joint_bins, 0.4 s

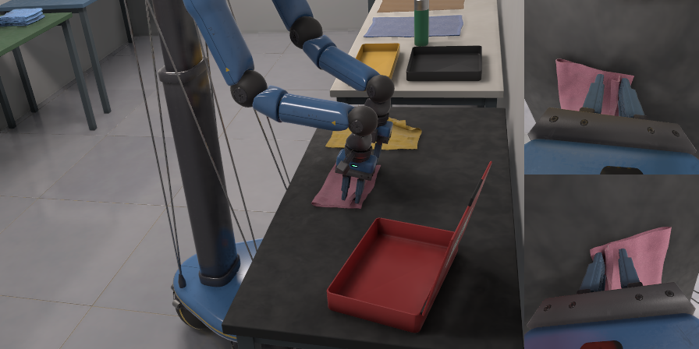R joints 7 14 72 -1 -96 -98, 477 -268 29, -17 0 -99, -99 -1 17, 25. L joints -32 29 48 5 -86 -58, 476 -58 28, -17 -1 -99, 99 1 -17, 27. Torso joints 786. Base. Camera 886 -1685 923, -37 80 -48, 93 36 -11

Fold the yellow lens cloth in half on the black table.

120 115 174 131 114 135 82 130 104 196 117 100 129 84 128 128 128 128
